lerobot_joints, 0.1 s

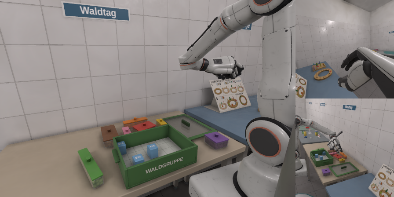R joints 0 4 114 -110 114 126, 499 -272 1225, 28 -74 -61, -68 -60 41, 40, tips 22 34 176, 34 94 178, 9 95 178, -14 57 93, -30 56 85. Torso joints 536. Base. Camera -151 418 1329, 92 -27 -27, -29 -96 -3
{"j1.pos": -0.5, "j2.pos": 3.8, "j3.pos": 114.5, "j4.pos": -110.0, "j5.pos": 114.2, "j6.pos": 126.4, "grip.pos": 29, "thumb_x.pos": 21.6, "thumb_y.pos": 33.6, "thumb_z.pos": 176.4, "index_x.pos": 33.6, "index_y.pos": 94.5, "index_z.pos": 178.2, "middle_x.pos": 8.6, "middle_y.pos": 95.1, "middle_z.pos": 178.0, "ring_x.pos": -14.5, "ring_y.pos": 56.8, "ring_z.pos": 93.4, "little_x.pos": -30.1, "little_y.pos": 55.8, "little_z.pos": 84.9, "t1.pos": 536.2, "forward.pos": 0.0, "left.pos": 0.0, "turn_left.pos": 0.0}

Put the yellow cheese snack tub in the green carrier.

{"j1.pos": -0.9, "j2.pos": 3.9, "j3.pos": 114.3, "j4.pos": -105.1, "j5.pos": 108.9, "j6.pos": 120.9, "grip.pos": 25, "thumb_x.pos": 21.6, "thumb_y.pos": 37.6, "thumb_z.pos": 176.4, "index_x.pos": 33.6, "index_y.pos": 93.1, "index_z.pos": 178.1, "middle_x.pos": 8.6, "middle_y.pos": 93.1, "middle_z.pos": 178.1, "ring_x.pos": -14.6, "ring_y.pos": 56.8, "ring_z.pos": 93.5, "little_x.pos": -30.1, "little_y.pos": 54.7, "little_z.pos": 84.9, "t1.pos": 536.2, "forward.pos": -0.1, "left.pos": 0.0, "turn_left.pos": 0.0}
